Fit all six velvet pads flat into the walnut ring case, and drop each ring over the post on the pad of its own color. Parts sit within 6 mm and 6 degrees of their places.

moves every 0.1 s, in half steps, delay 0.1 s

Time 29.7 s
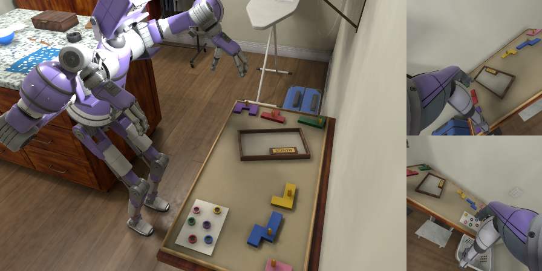C542 R438639421500600500591500458096t515488623i521606624m504606625r487607622e359635413 L515646501500600500409500542096t515512623i521394624m504394625r487393622e501622583

hold
B501499499
B504495498
B507491496
B511486494
B515481492
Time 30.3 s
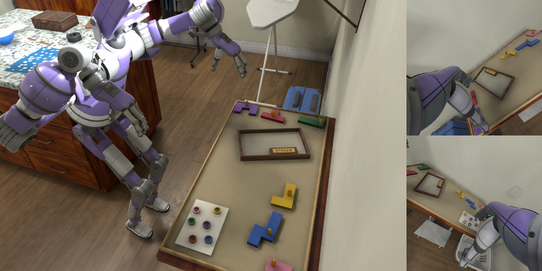C542 R438639418500600500590500457096t515488623i521606624m504606625r487607622e359635409 L516646497500600500410500543096t515512623i521394624m504394625r487393622e502622577

B518477490
B520474489
B522470487
B525467486
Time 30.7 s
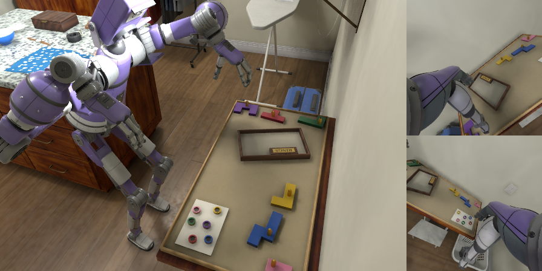C542 R437639404500600500589500454096t515488623i521606624m504606625r487607622e357635396 L517646480500600500411500546096t515512623i521394624m504394625r487393622e506622560

B527465485
B527464484
B528464484
B528463484
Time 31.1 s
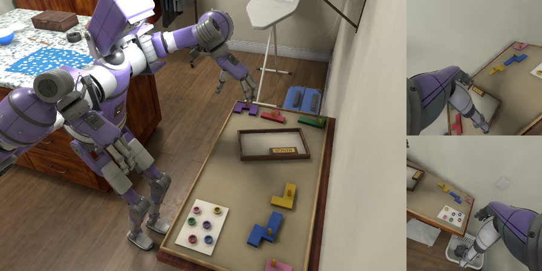C542 R435639382500600500586500450096t515488623i521606624m504606625r487607622e355635379 L519646455500600500413500550096t515512623i521394624m504394625r487393622e511622535

B529462483
B528463484
B527465485
B526466486
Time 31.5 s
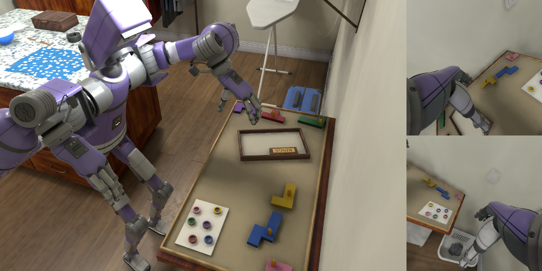C542 R431639360500600500584500446096t515488623i521606624m504606625r487607622e351635361 L518646428500600500416500554096t515512623i521394624m504394625r487393622e515622509

B524469486
B521472487
B518476489
B516480491
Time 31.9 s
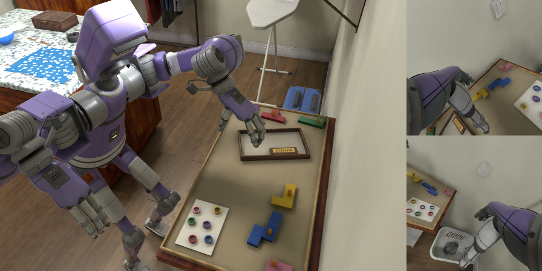C542 R427639340500600500581500442096t515488623i521606624m504606625r487607622e347635347 L517646405500600500418500558096t515512623i521394624m504394625r487393622e517622489

B513484493
B509488495
B505493497
hold
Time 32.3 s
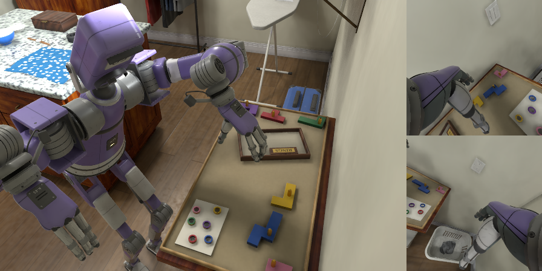C542 R425639333500600500580500441096t515488623i521606624m504606625r487607622e346635341 L516646396500600500419500559096t515512623i521394624m504394625r487393622e518622480

hold
hold
hold
hold
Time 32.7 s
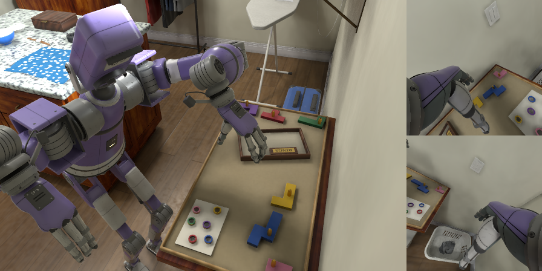C542 R425639334500600500580500441096t515488623i521606624m504606625r487607622e346635341 L516646397500600500419500559096t515512623i521394624m504394625r487393622e518622480

hold
Lr500502501
Li501500500m501500500r500525500
Li502500500m502500500r501555484
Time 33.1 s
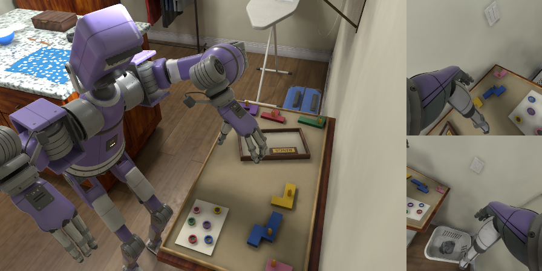C542 R425639333500600500580500441096t515488623i521606624m504606625r487607622e346635341 L516646397500600500419500559096t515512623i521394624m504394625r488399623e518622480

Lr502560458
Li502500500r502540446
Lr502512463
Lr501502483
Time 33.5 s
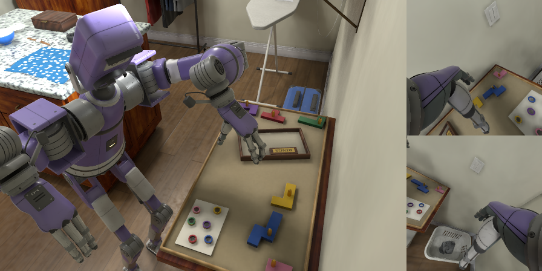C542 R425639333500600500580500441096t515488623i521606624m504606625r487607622e346635341 L516646396500600500419500559096t515512623i524395624m506394625r490459570e518622480

Lr500500495
L501502497t500497501i500506501m500503500
L506510488500502500500t500491501i500512501m500509500
L509520478500506500500t500488501i500514501m500512500
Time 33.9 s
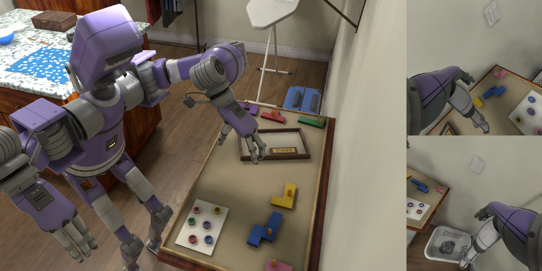C542 R425639333500600500580500441096t515488623i521606624m504606625r487607622e346635341 L517647395500600500420500560095t515509624i524401625m506397625r490460567e518622479

L515530466500508500500t500489500i500512500m500512500
L517536456500510500500t500489500i500511500m500512500
L520540450500512500500t500487500i500511500m500512500
L523544447500512500500t500486500i500511500m500512500
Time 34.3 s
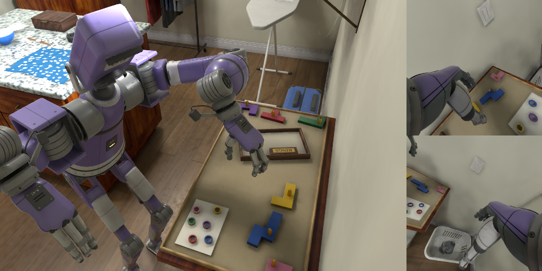C542 R425639333500600500580500441096t515488623i521606624m504606625r487607622e346635341 L521655385500600501425499566060t515492624i524418626m506415625r490460567e518627474

L522546445499512498500t500488500i500512500m500512500
L522546445497512499500t500489500i500512500m500512500
L522546445498512501500t500490500i500508500m500512500
L522546445500512500500t500491500i500506500m500505500e491518464
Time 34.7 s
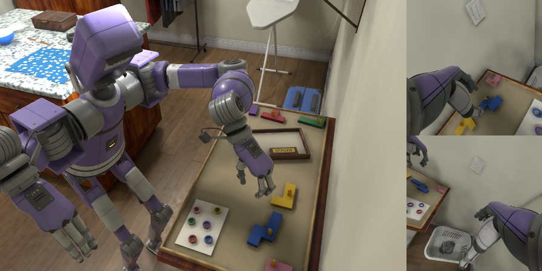C542 R425639333500600500580500441096t515488623i521606624m504606625r487607622e346635341 L525664374499600500431499572036t515480624i524430626m506428625r490460567e517633465

L522546445499512498500t500497500m500505500
L522546445497514499500t500497500m500503500
L522546445497514499500t500498499i500503499m500502499
L521544447499512498500t501487497i499507498m500506498r500500497
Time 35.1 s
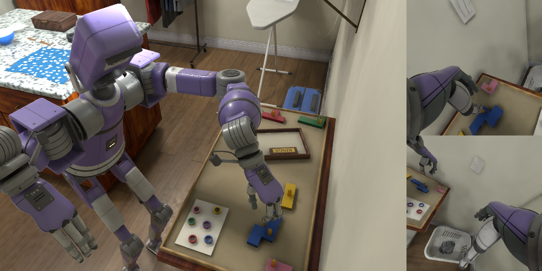C542 R425639333500600500580500441096t515488623i521606624m504606625r487607622e346635341 L530674362500600500438500579026t515475624i524434625m506433625r490460567e514637456

L520546446500512500500t500498500i500501500m500501500r500500499
L522548445500512500500t500492498i499503499m500504499r500500498
L520548450497510499500t499505502i500496501m501498501r500500501
L518552456497510499500
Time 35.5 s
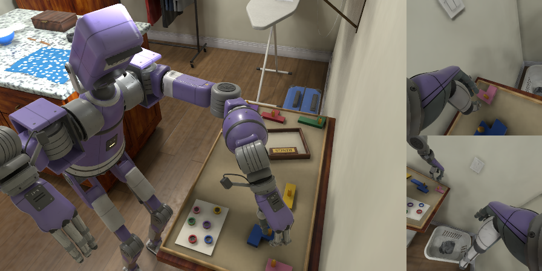C542 R425639333500600500580500441096t515488623i521606624m504606625r487607622e346635341 L535685351500600500446499584016t515468623i523437624m506436624r490460565e509643445

L515550466499508498500
L509540478499504498500t500502500
L504528489
L501518497
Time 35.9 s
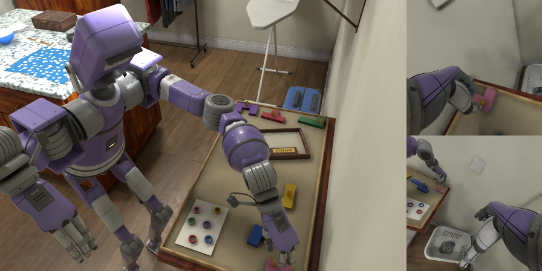C542 R425639333500600500580500441096t515488623i521606624m504606625r487607622e346635341 L537694346500600500449500586024t515473624i523434625m507434625r490460566e504647438

hold
L500502500
hold
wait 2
L500512500500502500500
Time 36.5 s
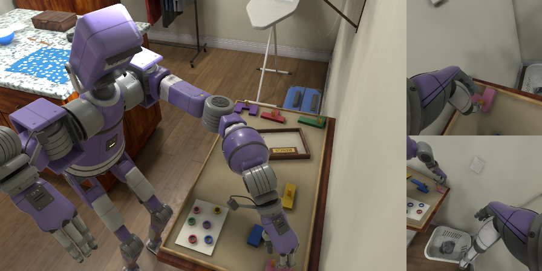C542 R425639333500600500580500441096t515488623i521606624m504606625r487607622e346635341 L537695346500600500449500586024t515473624i523434625m507434625r490460566e504648439

L500524500
L500530500
L500528500
L498524501
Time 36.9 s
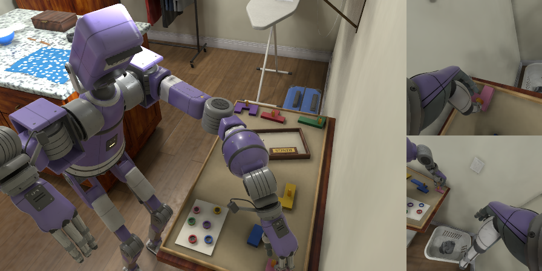C542 R425639333500600500580500441096t515488623i521606624m504606625r487607622e346635341 L537700346500600500450500586024t515473624i523434625m507434625r490460566e503651438

L500516500
hold
hold
hold
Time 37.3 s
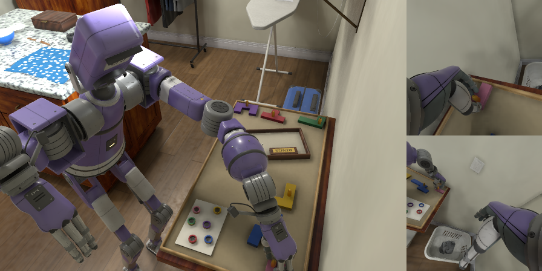C542 R425639333500600500580500441096t515488623i521606624m504606625r487607622e346635341 L537703346500600500450500586024t515473624i523434625m507434625r490460566e503652438

Lt500495500i500505500m500505500
hold
Li500505500
Lt500496500i500505500m500505500
Lt500496500i500505500m500505500
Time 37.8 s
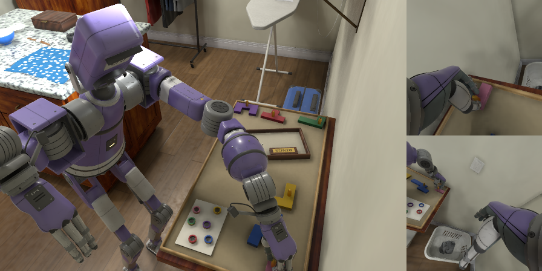C542 R425639333500600500580500441096t515488623i521606624m504606625r487607622e346635341 L537703346500600500450500586013t515468624i523440626m507439625r490460566e503652438

Li500505500m500505500
Lt500496500i500506500m500505500
Lt500501500i500506500m499500500
Lt500498499i500502499m499502499
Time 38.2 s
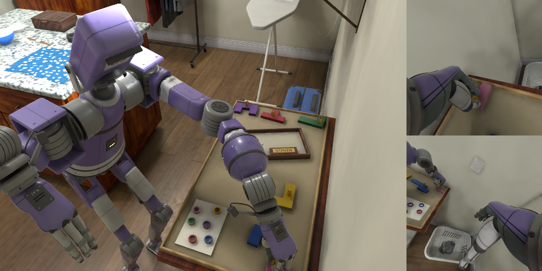C542 R425639333500600500580500441096t515488623i521606624m504606625r487607622e346635341 L537703346500600500450500586007t515466625i524444626m507443626r490460566e503652438

Lt501493498i499502498m499503498r500500499
Lt501490497m500504498r500500497
Lt501493498m500502499
Lt501493498i500503499m500503499r500500497
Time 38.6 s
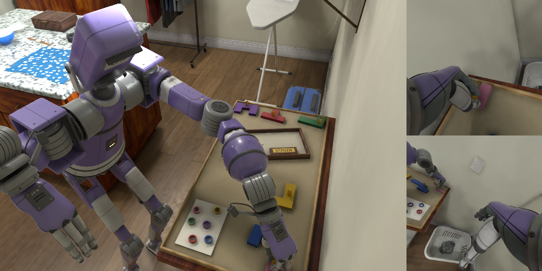C542 R425639333500600500580500441096t515488623i521606624m504606625r487607622e346635341 L537703346500600500450500586005t515465624i523444625m506444625r490460564e503652438

Lr500500497
hold
Li499503499r500499497
hold
